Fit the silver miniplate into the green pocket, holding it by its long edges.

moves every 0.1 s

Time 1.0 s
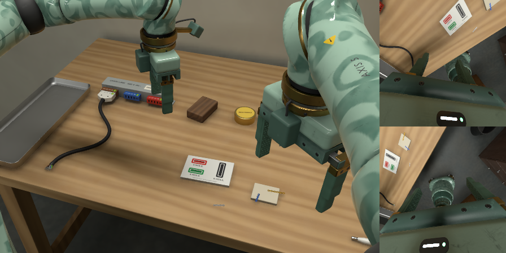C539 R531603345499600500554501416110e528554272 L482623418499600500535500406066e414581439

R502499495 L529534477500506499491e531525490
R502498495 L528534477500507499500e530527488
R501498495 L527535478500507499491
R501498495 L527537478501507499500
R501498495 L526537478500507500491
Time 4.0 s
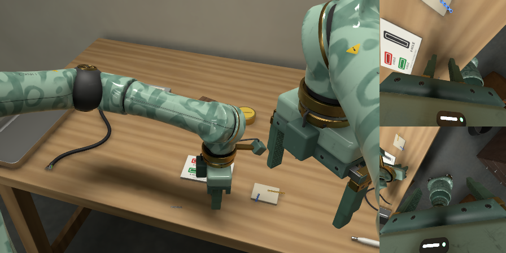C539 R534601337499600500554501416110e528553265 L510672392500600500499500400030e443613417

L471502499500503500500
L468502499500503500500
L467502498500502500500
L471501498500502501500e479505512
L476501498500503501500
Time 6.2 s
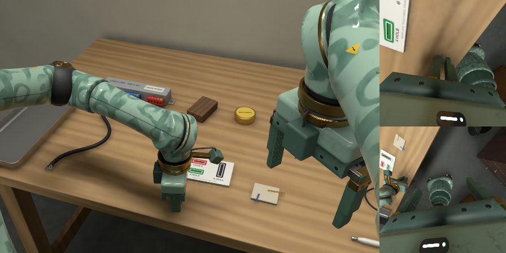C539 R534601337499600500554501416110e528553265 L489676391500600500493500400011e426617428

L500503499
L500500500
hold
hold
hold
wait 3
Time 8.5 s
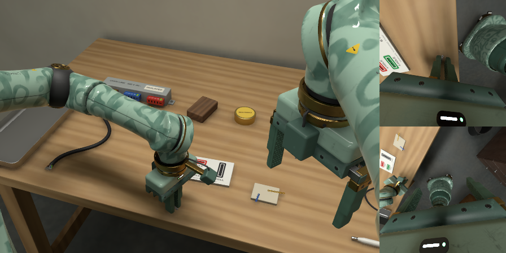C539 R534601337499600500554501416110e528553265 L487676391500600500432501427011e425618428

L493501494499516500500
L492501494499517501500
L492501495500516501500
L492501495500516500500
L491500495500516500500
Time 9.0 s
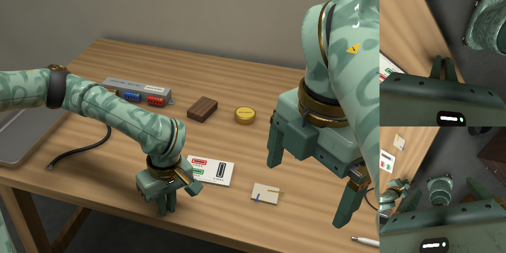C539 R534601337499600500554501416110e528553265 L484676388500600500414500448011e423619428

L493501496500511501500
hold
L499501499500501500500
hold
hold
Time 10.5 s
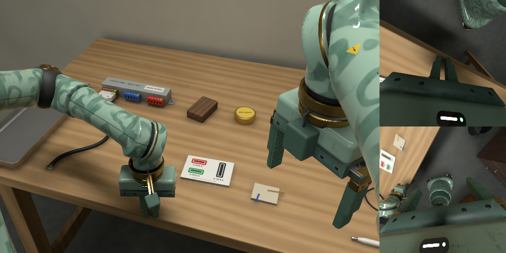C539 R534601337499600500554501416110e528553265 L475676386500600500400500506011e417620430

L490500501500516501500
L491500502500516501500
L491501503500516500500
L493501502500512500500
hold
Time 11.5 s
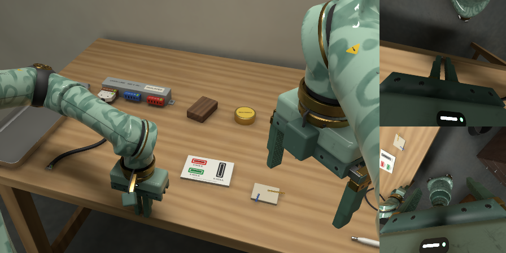C539 R534601337499600500554501416110e528553265 L471676387500600500405500532011e413621431

hold
L501500499
L502499498
L502499496
L500499494
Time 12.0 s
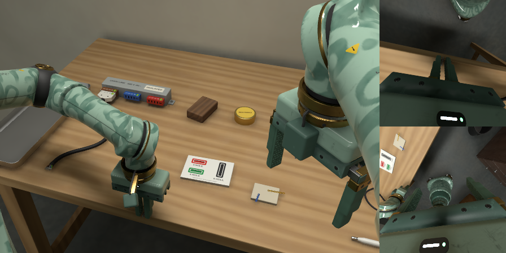C539 R534601337499600500554501416110e528553265 L472676386500600500405500532011e414621431

L498499492
L497499492
L498501494
L499502497
hold
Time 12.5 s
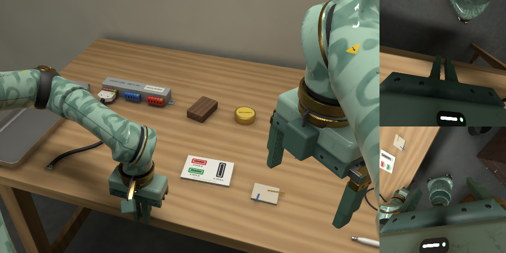C539 R534601337499600500554501416110e528553265 L471677383500600500405500532011e415621430

hold
hold
L500500500500500500495
hold
hold
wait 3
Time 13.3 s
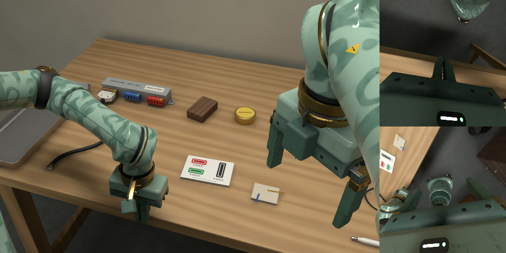C539 R534601337499600500554501416110e528553265 L471677383500600500405500532004e415621430

L499499500500500500496
hold
hold
L500500500500500500509
hold
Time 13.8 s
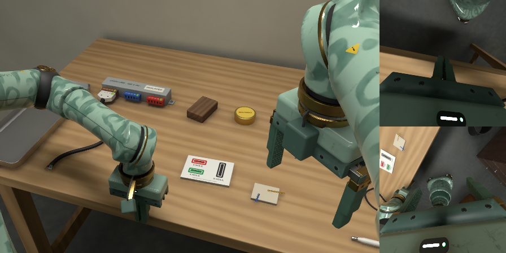C539 R534601337499600500554501416110e528553265 L471677384500600500405500532004e415621430

hold
hold
L500497500500502500500
L500493500500506501500
L501488501499511501500
L503485504499516502500
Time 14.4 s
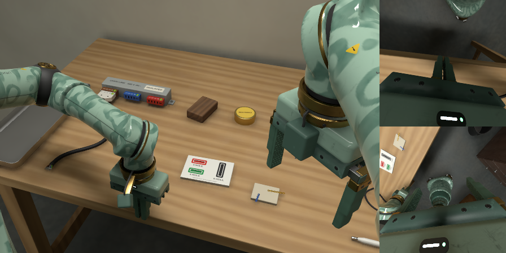C539 R534601337499600500554501416110e528553265 L471674384499600499408499540004e416620431

L506485510499518502500
L510486514498519502500
L513489518499519502500
L514493519499518502500
L514495520499518502500
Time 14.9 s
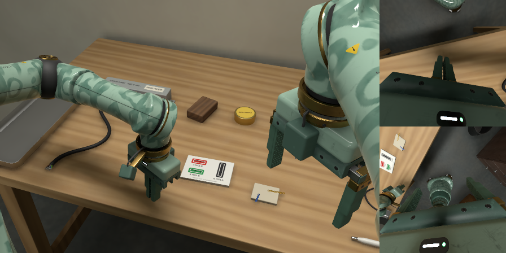C539 R534601337499600500554501416110e528553265 L478668393494600498430497572004e419615432

L514497520499519502500
L514498520499519502500
L514498520499518502500
L514499520499518501500
L514499521499519501500e508505494
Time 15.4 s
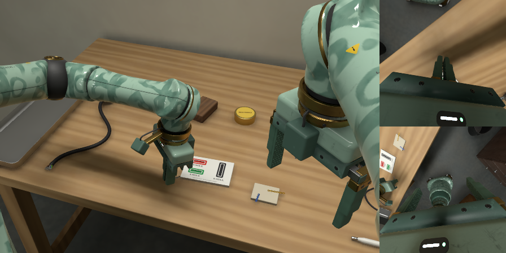C539 R534601337500600500554501416110e528553265 L486667404489599499460497592004e423615430

L514500521499519502500
L514501520500518502500
L514502520500518501500
L514503520499519501500
L512504518499519502500
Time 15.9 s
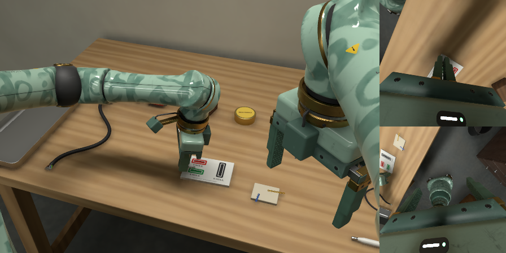C539 R534601337500600500554500416110e528553265 L493668415485599501494498600004e429617426

L510505514500518502500
L507507510500518501500
L504508507499519501500
L501507503499516501500
L500504501500512501500
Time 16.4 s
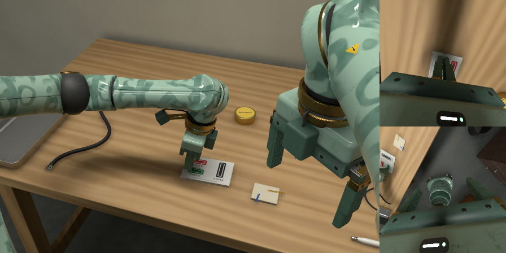C539 R534601337499600500554501416110e528553265 L496672419483598504526500596004e433619422

L500502500
L500500500500502500500
hold
hold
hold
L500501499
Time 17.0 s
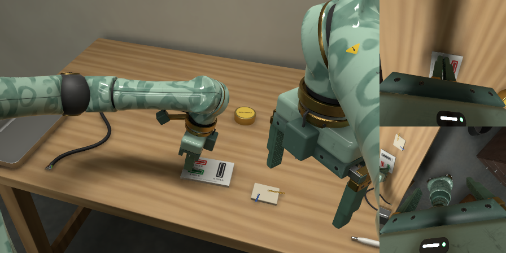C539 R534601337499600500554501416110e528553265 L496672419483598505530500595004e433620422

L501503499
L501504499
L500503500
hold
L499500500
hold
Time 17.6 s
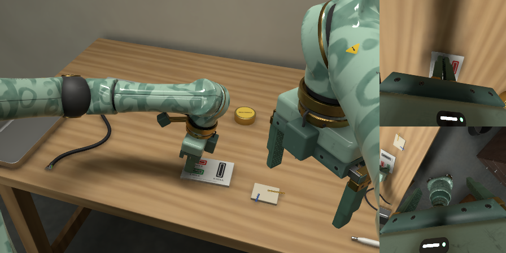C539 R534601337499600500554501416110e528553265 L497674419483598505530500595004e433621421

hold
hold
L500499500500500500510
L500499500500500500509
hold
hold
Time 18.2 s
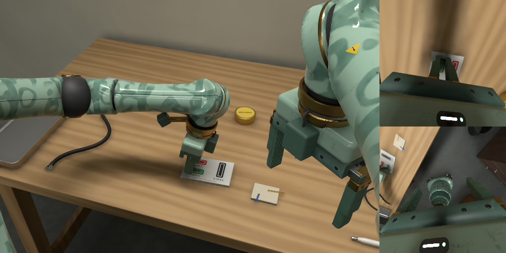C539 R534601337499600500554501416110e528553265 L497674419483598505530500595013e433621421

L499497499500500500503
L499493499
L498484499500500500519
L495473497
L491468495500500500525
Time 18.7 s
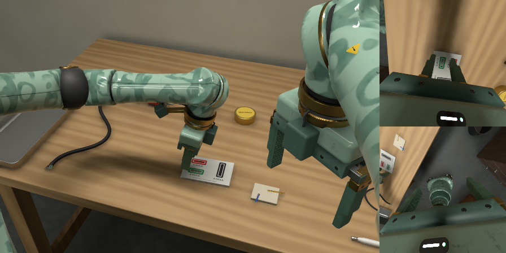C539 R534601337499600500554501416110e528553265 L495665418483598505530500595050e433617424

L487469494
L489476494
hold
L498498499
hold
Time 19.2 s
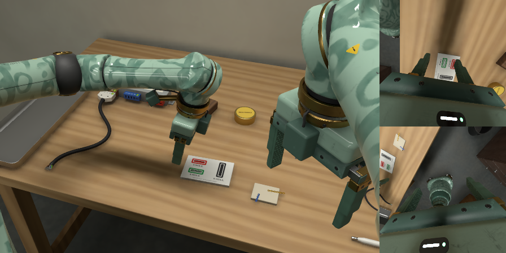C539 R534601337499600500554501416110e528553265 L492658417483598505530500595060e430611428

hold
L500499499
hold
hold
hold
hold
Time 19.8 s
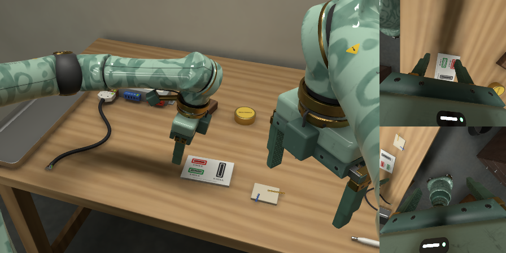C539 R534601337499600500554501416110e528553265 L492658417483598505530500595060e430611428

hold
hold
hold
hold
hold
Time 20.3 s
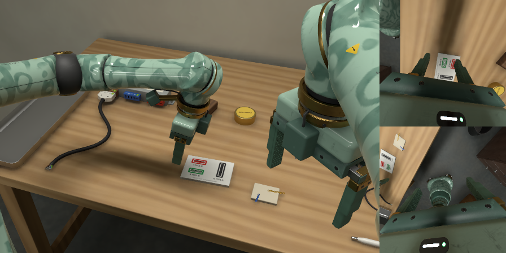C539 R534601337499600500554501416110e528553265 L492658417483598505530500595060e430611428

done
